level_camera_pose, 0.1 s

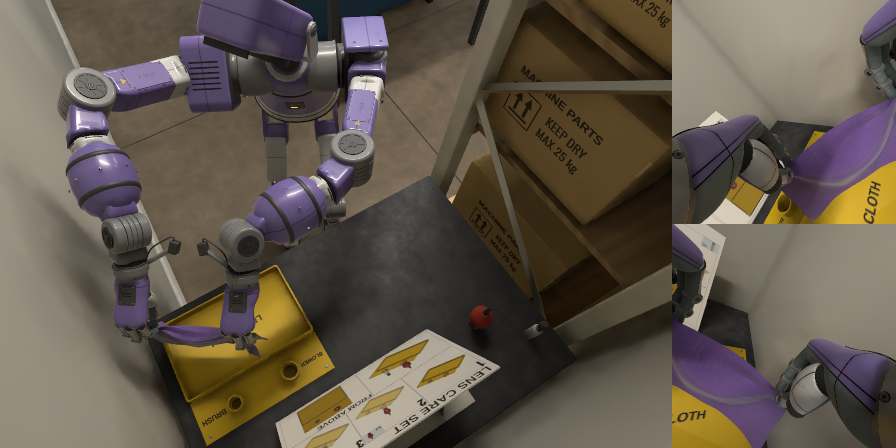R -390 930 226, -1 99 -13, -7 -13 -99, 0, tips 16 43 122, 20 56 124, 4 56 124, -12 53 122. L -205 931 213, -1 99 -14, 8 14 99, 0, tips 17 -42 122, 21 -57 125, 4 -57 125, -12 -53 122. Base. Camera 1110, -1 90 45, 100 1 0
R402733307499599487493487401000t500500500i500500500m500500500r500500500 L449733303499599486508514599000t500500500i500500500m500500500r500500500 B500500500

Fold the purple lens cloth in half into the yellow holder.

R408733297503598478510478403000t501505498i500494498m500499499r500501500 L453733302503598479490522597000t499495498i500506498m501502498
